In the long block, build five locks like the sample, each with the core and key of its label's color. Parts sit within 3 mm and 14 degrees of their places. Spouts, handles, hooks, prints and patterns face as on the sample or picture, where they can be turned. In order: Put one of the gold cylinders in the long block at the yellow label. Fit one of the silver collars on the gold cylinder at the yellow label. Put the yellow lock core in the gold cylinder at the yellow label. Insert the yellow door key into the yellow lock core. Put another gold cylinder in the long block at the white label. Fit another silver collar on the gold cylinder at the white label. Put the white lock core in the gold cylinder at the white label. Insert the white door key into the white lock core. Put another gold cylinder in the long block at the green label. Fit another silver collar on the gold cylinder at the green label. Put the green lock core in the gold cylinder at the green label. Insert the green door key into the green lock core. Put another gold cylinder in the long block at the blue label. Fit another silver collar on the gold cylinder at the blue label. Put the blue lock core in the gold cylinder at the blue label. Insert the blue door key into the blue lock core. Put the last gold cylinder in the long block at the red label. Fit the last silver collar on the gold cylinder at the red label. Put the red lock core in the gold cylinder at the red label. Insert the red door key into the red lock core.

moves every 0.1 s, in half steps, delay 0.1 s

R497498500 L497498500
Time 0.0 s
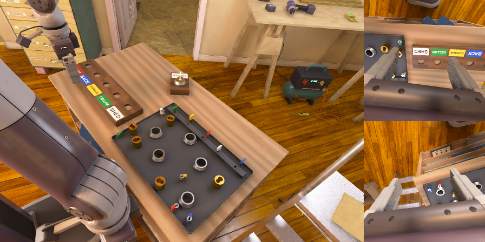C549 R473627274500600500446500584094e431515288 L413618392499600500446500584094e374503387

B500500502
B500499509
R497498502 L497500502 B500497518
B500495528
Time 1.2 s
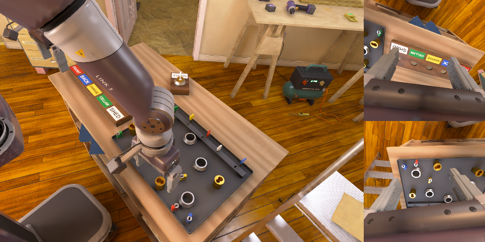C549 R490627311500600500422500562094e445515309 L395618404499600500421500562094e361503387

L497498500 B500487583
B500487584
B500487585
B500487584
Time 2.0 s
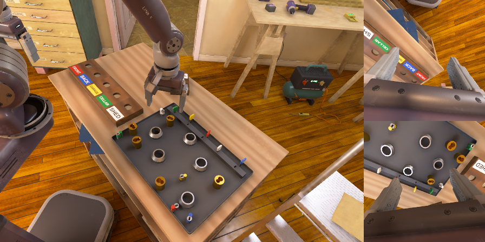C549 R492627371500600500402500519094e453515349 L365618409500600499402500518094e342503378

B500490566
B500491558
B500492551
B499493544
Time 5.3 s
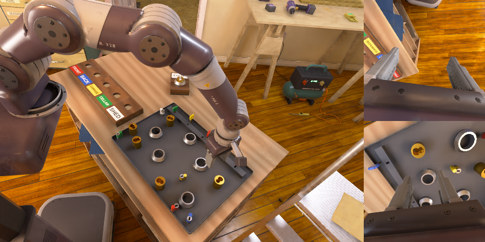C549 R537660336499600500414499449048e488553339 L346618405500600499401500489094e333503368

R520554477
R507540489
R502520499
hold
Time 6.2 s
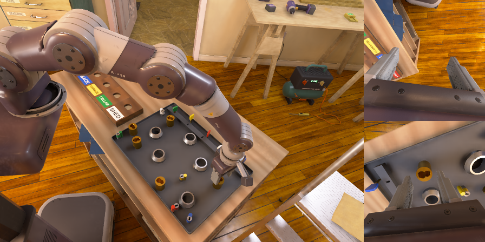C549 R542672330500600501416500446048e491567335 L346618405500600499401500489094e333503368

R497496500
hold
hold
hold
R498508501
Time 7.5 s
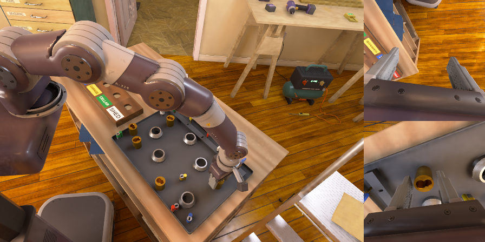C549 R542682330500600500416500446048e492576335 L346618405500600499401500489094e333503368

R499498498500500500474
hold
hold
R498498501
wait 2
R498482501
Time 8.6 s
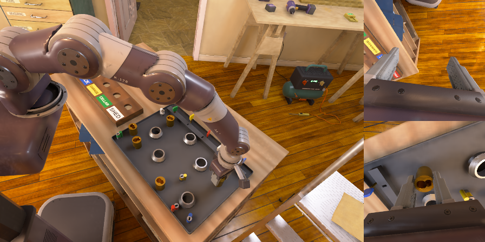C549 R542675330500600500416500446034e491569335 L347618405500600499401500489094e333503368

R463400534501524502500
R452426545501532502500
R445452553500538503500
R443476557500540503500
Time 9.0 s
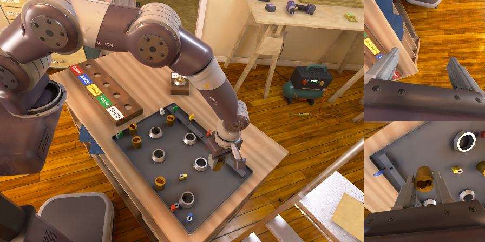C549 R535656337501600500408501460034e487548339 L346618405500600499401500489094e333503368

R442490556501540502500
R442496556501540502500
R442496556500540500500
R442496556500540500500
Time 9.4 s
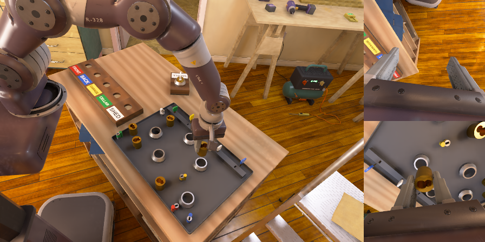C549 R524654348500600500401500488034e482540346 L347618405500600499401500489094e333503368

R442496556501538502500
R442496556501538502500
R443498554501540502500
R442498553501540502500
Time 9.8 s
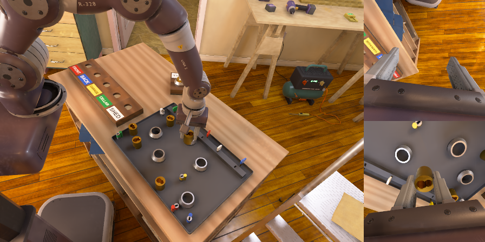C549 R512653360500600500401501516034e477536354 L346618405500600499401500489094e333503368

R443496554500540500500
R441496554500540500500
R442498556501540502500
R443498554501538502500
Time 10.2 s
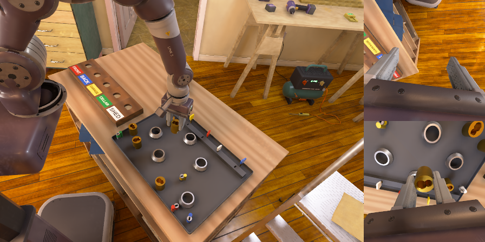C549 R500653372501600499410501545034e471533362 L346618405500600499401500489094e333503368

R443496554501538502500
R443496554502540499500
R442498553502540499500
R443498554501538502500
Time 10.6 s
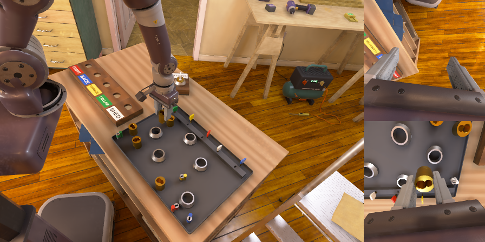C549 R489654383500600500427501568034e465532371 L346618405500600499401500489094e333503368

R443496554501538502500
R443496554501540502500
R442498553501540502500
R441498554501538502500
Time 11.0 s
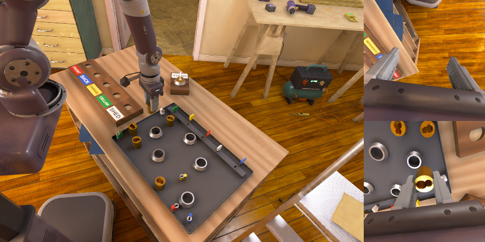C549 R477653395500600500449501586034e458531379 L346618405500600499401500489094e333503368

R442498556500538500500
R443496554500540500500
R443496554503540500500
R443496554503538500500
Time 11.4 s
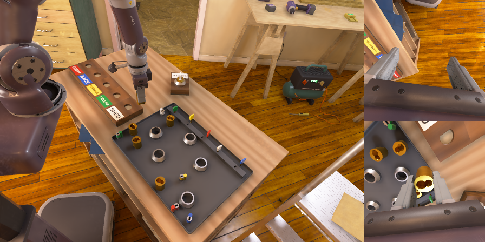C549 R465654407500600499475501597034e449531387 L346618405500600499401500489094e333503368

R443496554501538502500
R442496556501540502500
R443498554503540500500
R443498554500540500500
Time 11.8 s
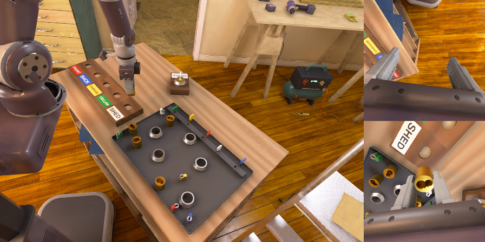C549 R454653418500600500504500600034e441532394 L346618405500600499401500489094e333503368

R443496554500538500500
R442496556501538502500
R442496556503540500500
R443496554503540500500
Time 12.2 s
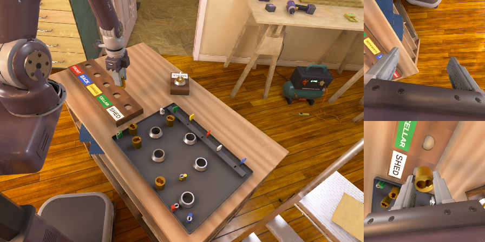C549 R442654430500600499532501595034e432534400 L346618405500600499401500489094e333503368

R443496554500540500500
R443498554500538500500
R443500554501538502500
R447506552503536500500
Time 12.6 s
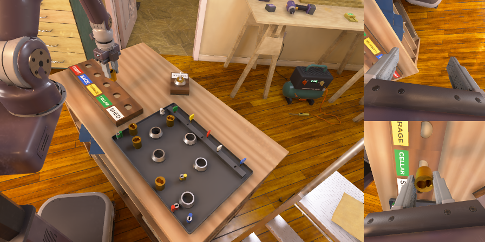C549 R430654441500600499558500582034e424537405 L346618405500600499401500489094e333503368

R450514549502536499500
R456534542500530500500
R464550536501524502500
R478550520503514500500
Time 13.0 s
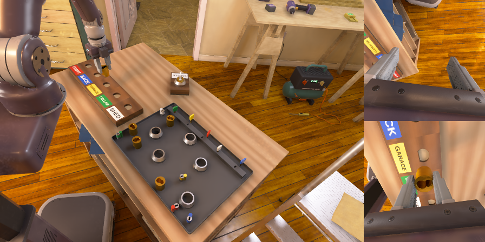C549 R420658451501600499576500565034e418544410 L346618405500600499401500489094e333503368

R491538507503506500500
R497520500
hold
hold
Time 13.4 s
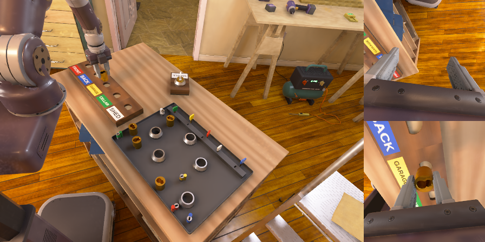C549 R417667454500600500580500559034e416553413 L346618406500600499401500489094e333503368

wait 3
R500496497
hold
R500496497
hold
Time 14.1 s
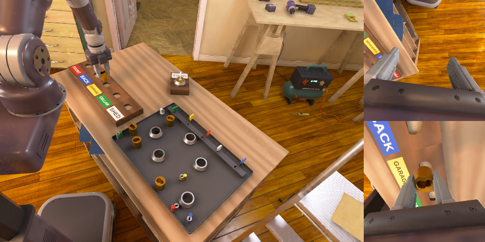C549 R417667454500600500580500560034e416553413 L346618405500600499401500489094e333503368

hold
R500510497500502500500
R502522499
R502530499
R502528499502500499500
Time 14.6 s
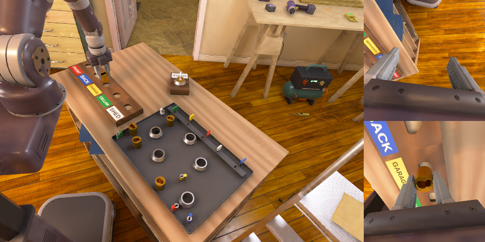C549 R418669454500600500581500559034e416555414 L346618405500600499401500489094e333503368

R500524497
R499518496
R499514498
R499512498
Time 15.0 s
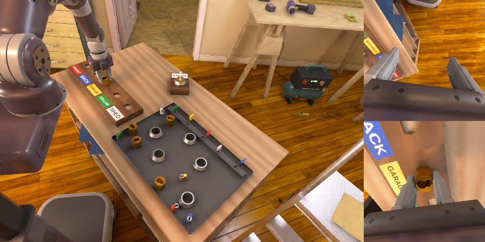C549 R418675454500600500581500559034e416560415 L346618405500600499401500489094e333503368

R499506498
hold
hold
R499500498500500500511
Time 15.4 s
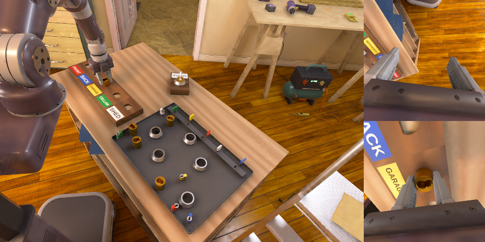C549 R418677454500600500581500559034e416562415 L346618405500600499401500489094e333503368

hold
hold
R500498497
R500490497
R500474497
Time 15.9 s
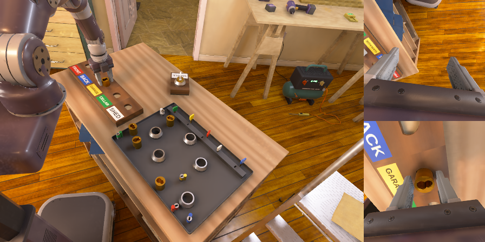C549 R418677454500600500581500559045e416562415 L346618405500600499401500489094e333503368

R505452493
R515432480
R534430463500498500503
R558444442500494500500
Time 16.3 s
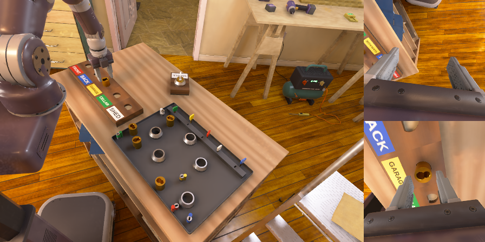C549 R419668453500600501581499559045e417553413 L346618406500600499401500489094e333503368

R576466425497492500500
R581482419497492500500
R583492418497492500503
R583496418500494500500
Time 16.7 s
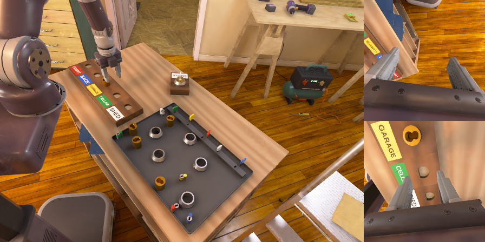C549 R434660439500600501578500563048e427542406 L346618405500600499401500489094e333503368

R581498419499494498500
R583498418499492498500
R583498418499492498504
R584500416499492498500
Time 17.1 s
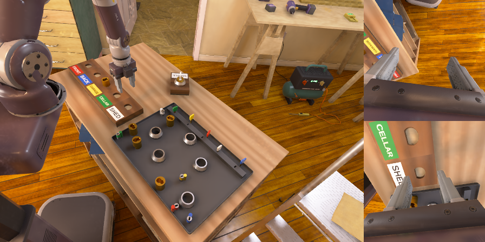C549 R451660423500600501575500567051e440538399 L346618405500600499401500489094e333503368

R582500416497492500500
R581498419499492498500
R583498418499492498504
R584498416499494498500
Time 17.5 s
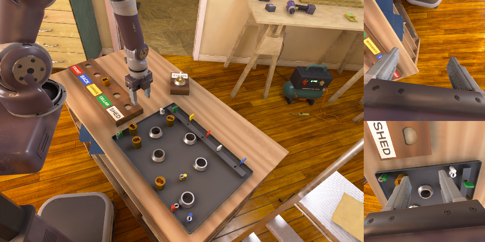C549 R468660407500600501571500571055e453537389 L346618405500600499401500489094e333503368

R583498415499494498500
R582498416499492498500
R583498418499492498504
R583500418499492498500
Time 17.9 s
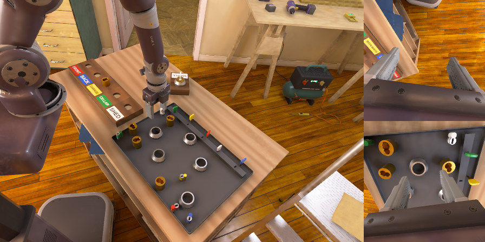C549 R486660390500600501567500574059e466537376 L346618405500600499401500489094e333503368

R583500418499492498500
R583498418499492498500
R582498416497494500504
R580500417497494500500
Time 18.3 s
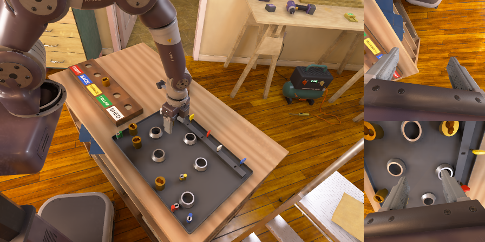C549 R503660373500600501563499578063e475539363 L346618405500600499401500489094e333503368

R578506421499492498500
R575516427499492498500
R565530437499494498503
R551546448499496498500
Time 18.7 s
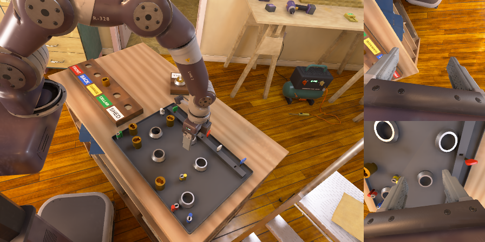C549 R520662358499600501559500581067e483545352 L346618405500600499401500489094e333503368

R533552464
R518546481499498498500
R507530492
hold
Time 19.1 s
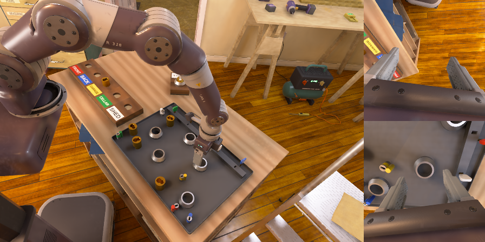C549 R527670350499600500557500582070e488557347 L347618405500600499401500489094e333503368

hold
hold
hold
R500508500
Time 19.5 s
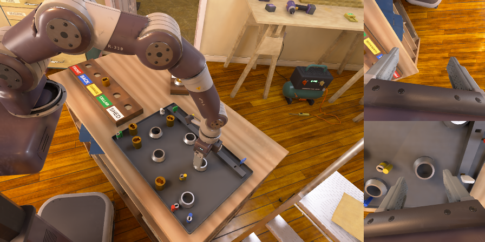C549 R528673350500600500557500582070e488558347 L346618405500600499401500489094e333503368

R500518500
R497532500
R497542500
R497544500
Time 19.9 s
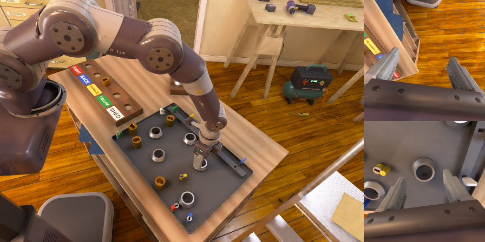C549 R528677350500600500557500582070e489562347 L346618405500600499401500489094e333503368

R497540500
R499530498
R499522498
hold
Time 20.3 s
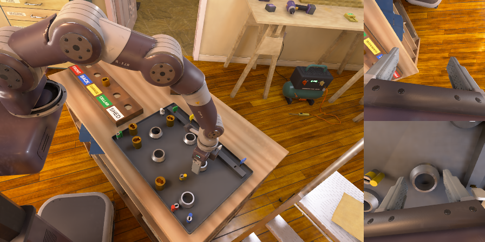C549 R528686350500600500557500582070e490570347 L346618405500600499401500489094e333503368

hold
R498498501
R497498500500500500475
hold
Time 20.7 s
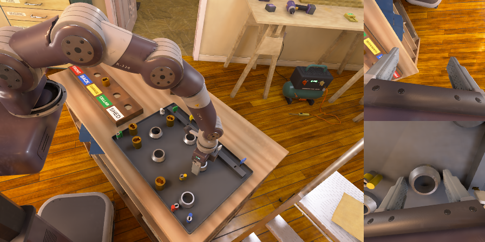C549 R528687350500600500557500582070e490572348 L346618405500600499401500489094e333503368

R499498498
hold
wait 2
R499482498
R497462500
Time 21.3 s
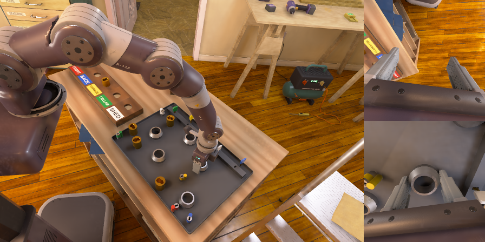C549 R528687350500600500557500582057e490572347 L346618405500600499401500489094e333503368

R492430506
R483406514500498500500
R467398529500496500500
R450408544500494500500
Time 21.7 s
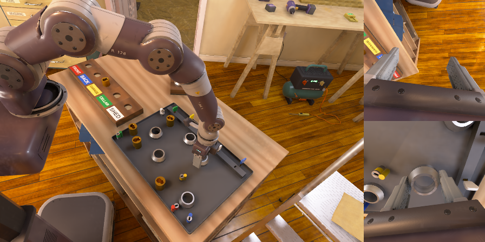C549 R527675351501600500556500583057e488559348 L347618405500600499401500489094e333503368

R434430562501490502500
R424454572500488503500
R416476578500488503500
R415488579501490502500
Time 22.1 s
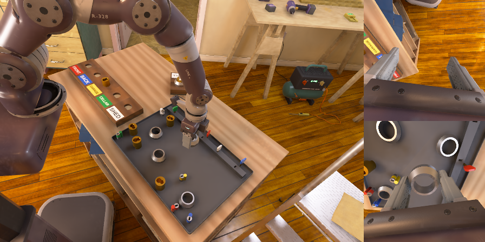C549 R514660363501600500551500586057e480542356 L346618405500600499401500489094e333503368

R412496582501488502500e454486559 Le501500502
R410498580501488502500
R410498580501488502500
R413496581501488502500
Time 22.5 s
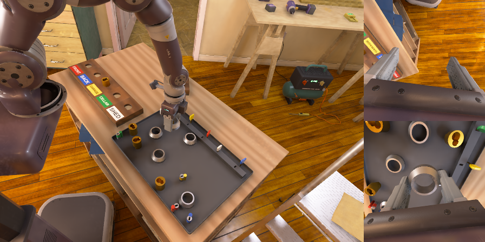C549 R497659379500600500544500590057e471538368 L346618405500600499401500489094e333503368

R413498581501488502500
R412498582501488502500
R410498580501488502500
R410496580501488502500
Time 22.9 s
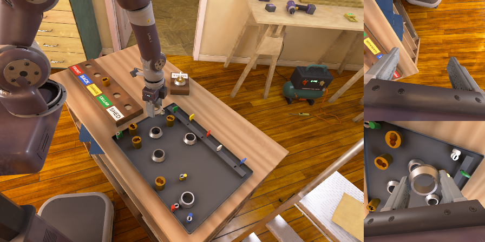C549 R479659396500600499536501593057e460537381 L346618405500600499401500489094e333503368

R412498579503488500500
R413498581503488500500
R413498581501488502500
R412496582501488502500
